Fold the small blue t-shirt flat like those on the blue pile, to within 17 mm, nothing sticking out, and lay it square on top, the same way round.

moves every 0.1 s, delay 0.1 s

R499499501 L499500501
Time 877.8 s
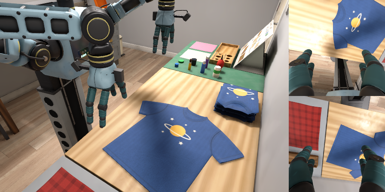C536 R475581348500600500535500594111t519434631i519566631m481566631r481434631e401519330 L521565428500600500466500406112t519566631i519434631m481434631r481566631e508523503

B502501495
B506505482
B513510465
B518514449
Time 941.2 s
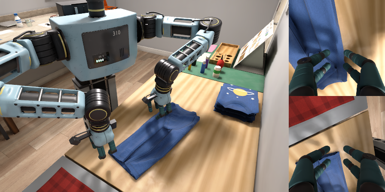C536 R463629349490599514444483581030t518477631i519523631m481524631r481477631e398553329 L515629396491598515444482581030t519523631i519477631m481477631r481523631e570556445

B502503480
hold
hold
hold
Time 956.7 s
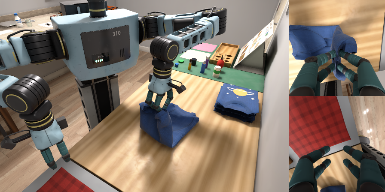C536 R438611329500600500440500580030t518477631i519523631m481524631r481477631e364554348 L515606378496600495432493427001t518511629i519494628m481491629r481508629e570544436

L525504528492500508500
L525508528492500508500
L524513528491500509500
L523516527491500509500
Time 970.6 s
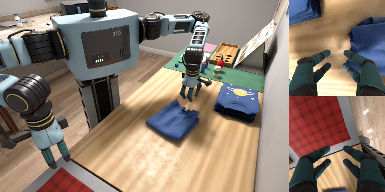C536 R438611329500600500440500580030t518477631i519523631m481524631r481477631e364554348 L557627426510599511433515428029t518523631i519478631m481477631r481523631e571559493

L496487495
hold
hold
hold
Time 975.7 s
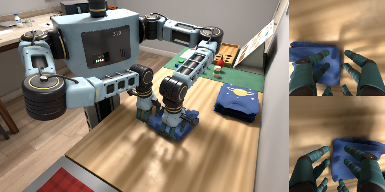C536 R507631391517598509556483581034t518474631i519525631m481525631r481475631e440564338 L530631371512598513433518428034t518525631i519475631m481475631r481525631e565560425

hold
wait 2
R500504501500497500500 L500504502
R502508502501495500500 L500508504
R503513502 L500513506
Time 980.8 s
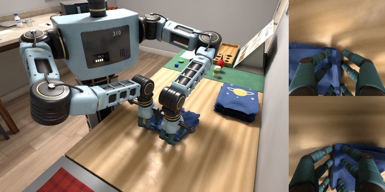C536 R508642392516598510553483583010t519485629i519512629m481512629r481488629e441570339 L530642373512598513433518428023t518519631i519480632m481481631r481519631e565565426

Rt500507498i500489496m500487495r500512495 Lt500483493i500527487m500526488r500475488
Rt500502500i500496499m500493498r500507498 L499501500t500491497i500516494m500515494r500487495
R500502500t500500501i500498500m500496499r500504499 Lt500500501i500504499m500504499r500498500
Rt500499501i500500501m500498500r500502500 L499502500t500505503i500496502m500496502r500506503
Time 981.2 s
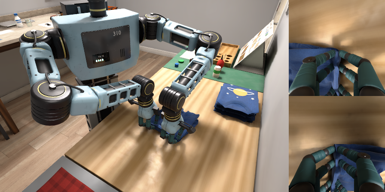C536 R508642392516598510553483583002t519489628i519507627m481510629r481490629e442570339 L530642373512598513433518428004t518511628i519490628m481489629r481508628e565566426

Rt500499501i500502501m500499500r500501500 Lt500504502m500497502
Rt500501501i500500501m500497500r500503500 Lt500500501i500500501m500500501r500501501
Rt500502500i500498500m500495499r500505499 Lt500497499i500503499m500503499r500497499
Rt500504498i500494498m500492497r500509496 Lt500494498i500507498m500507498r500492497
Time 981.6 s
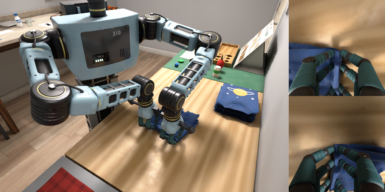C536 R508642392516598510553482583004t519488629i519508628m481510629r481489630e442570339 L530642373512598513433518428011t518515631i519488630m481487630r481513630e565566426

R500502500t500510496i500486494m500484493r500517492 Lt500490496i500515494m500515494r500485494
Rt500514494i500480490m500477488r500523488 Lt500485493i500523488m500523489r500477488
Rt500521488i500471480m500468478r500533478 Lt500478488i500532479m500532480r500469480
Rt500523487i500469478m500466476r500535476 Lt500477487i500534477m500534477r500467477
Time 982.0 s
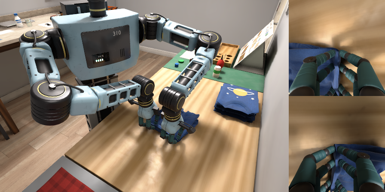C536 R508642392516598510553482583002t519489629i519507628m481509629r481490629e441570339 L530642373512598513433518428004t519511629i519491629m481489629r481509629e565566426

Ri500468477m500465475r500535475 Lt500477486i500535475m500535475r500466475
Rt500523487
Ri500468476 Lt500477486
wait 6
R500500500499499500500 L500500500499501501500
R500497500 L500498500
R500495501 L500496500
R500493501r500535474 L500494500
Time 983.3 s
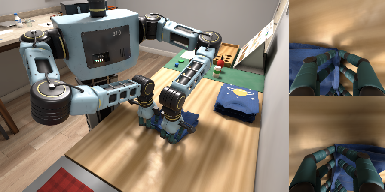C536 R508642391516598510552483584001t519489629i519507628m481509629r481490629e442570339 L530642373512599513433517428003t519510629i519491629m481490629r481509629e565565426

R500491502 L500492501
R500489502 L500490502
R500488502 L500488502
R500487502 L500486502
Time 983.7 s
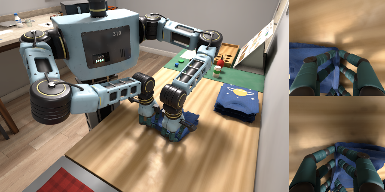C536 R509639392516598510552483584001t519489629i519507628m481509629r481490629e442569339 L531639373512599512433517428002t519510629i519491629m481490629r481509629e566564427

R500485502 L500485502
R501484502 L501484502
R501482503 L501482503
R502480504 L502480503
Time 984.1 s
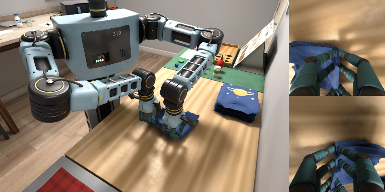C536 R509634392516598510552483584001t519489629i519507628m481509629r481490629e442566339 L531634374512599512433517428002t519510629i519491629m481490629r481509629e567562428

R502478505 L502478504
R503476505 L503476505
R503475505 L504474506
R504473506 L505473506
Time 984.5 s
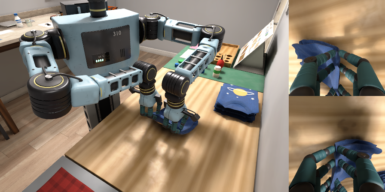C536 R510628393516598510552483584001t519489629i519507628m481509629r481490629e443564339 L532628375512599512433517428002t519510629i519491629m481490629r481509629e568560430

R505472507 L505472506
R505471507 L505471507
R506471509 L506470508
R507469510 L507469510
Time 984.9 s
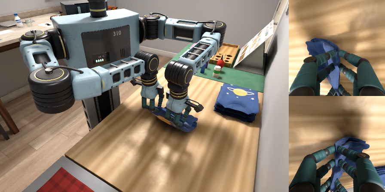C536 R512619395516598510552483584001t519489629i519507628m481509629r481490629e445561340 L534619376512599512433517428002t519510629i519491629m481490629r481509629e570556432

R508469510 L508468510
R508468511 L509468511
R508468511 L509468510
R508469511 L508469510
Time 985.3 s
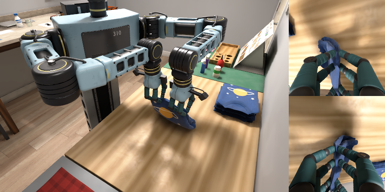C536 R514610398516598510552483584001t519489629i519507628m481509629r481490629e448556342 L537610380511599512433516428002t519510629i519491629m481490629r481509629e571552437

R508469510 L508470510
R508470510 L508470510
R507471510 L508471510
R507471510 L507471510
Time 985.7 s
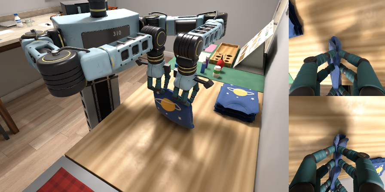C536 R517600401516598510552483584001t519489629i519507628m481509629r481490629e452552345 L540600383511599512433516428002t519510629i519491629m481490629r481509629e573549441

R506473509 L506473509
R505474508 L505474508e500488507
R504477507 L504476507e500488507
R503478506 L504478505e499485507
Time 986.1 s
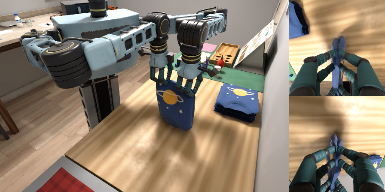C536 R520592404516598510552483584001t519489629i519507628m481509629r481490629e455548347 L542592385511599512433516428002t519510629i519491629m481490629r481509629e573546444

R503481505 L503480505e498484506
R502482504 L503482504e498486505
R501483504 L502483504e498486505
R501485504 L501484503e498487505
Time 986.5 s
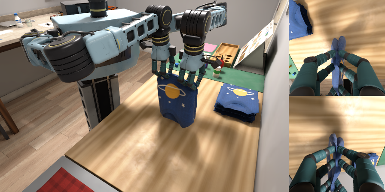C536 R521586405516598510552483584001t519489629i519507628m481509629r481490629e456545350 L543586387512599512433517428002t519510629i519491629m481490629r481509629e573541447

R501486503 L501486503e497488503
R501488502 L500487502e497489503
R500489502 L500489502e498491503
R499490502 L500490501
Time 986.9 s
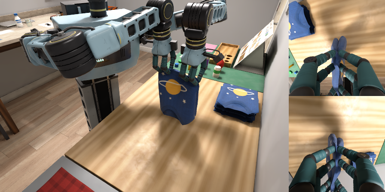C536 R522582406516598510552483584001t519489629i519507628m481509629r481490629e457543351 L544582388511599512433517428002t519510629i519491629m481490629r481509629e572537448

L499493501
hold
hold
hold
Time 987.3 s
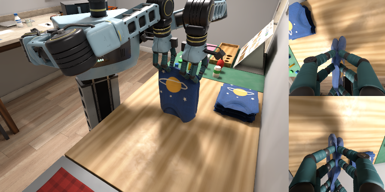C536 R522580407516598510552483584001t519489629i519507628m481509629r481490629e457542352 L544580388511599512433517428002t519510629i519491629m481490629r481509629e572535449

hold
hold
hold
hold
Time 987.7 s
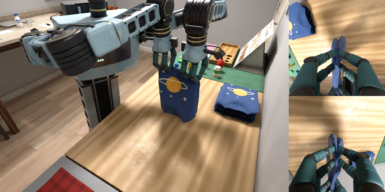C536 R522580407516598510552483584001t519489629i519507628m481509629r481490629e457542352 L544580388511599512433517428002t519510629i519491629m481490629r481509629e572535449

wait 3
B500502504
B501506514
B502512528
B503517542
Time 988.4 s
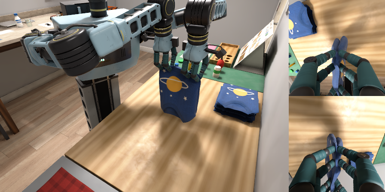C536 R524579409516598510550483585001t519489629i519507628m481509629r481490629e460542352 L547580390511599513435517426002t519510629i519491629m481490629r481509629e573535451

B504522553
B504526562
R500499502 B504529569
B504531575
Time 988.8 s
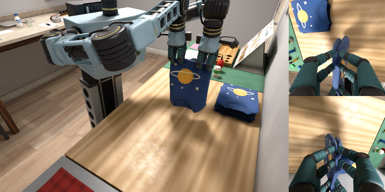C536 R538580426514598513536483592001t519490629i519507628m481509629r481491629e482542358 L564580411509599514447517417002t519510629i519491629m481490629r481509629e579535473

B505532578
B505533577
R498499500500499499500 B504532575
R498499499 B504529570
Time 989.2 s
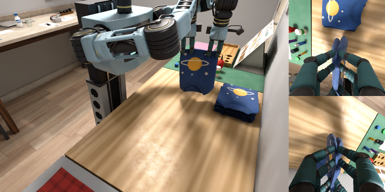C536 R553580453511598515514483598001t519490629i519507628m481509629r481491629e513542374 L581580445505599516467517407002t518510629i519491629m481490629r481509629e582535508

R497499499 B504526563
B503522553
B502517542
B502512529
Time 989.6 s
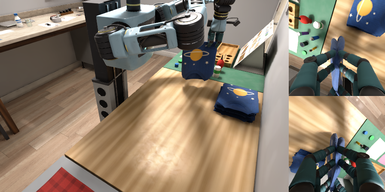C536 R559580476508598517496483598001t519490629i519507628m481509629r481491629e535542392 L589580473503599516484517403002t518509629i519491629m481490629r481509629e578535536

B502507516
hold
hold
hold
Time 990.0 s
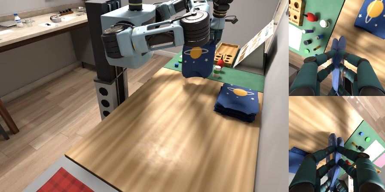C536 R560580482508598518492483598001t519490629i519507628m481509629r481491629e541542398 L590580480502599517488517402002t518509629i519491629m481490629r481509629e576535545

hold
hold
hold
hold
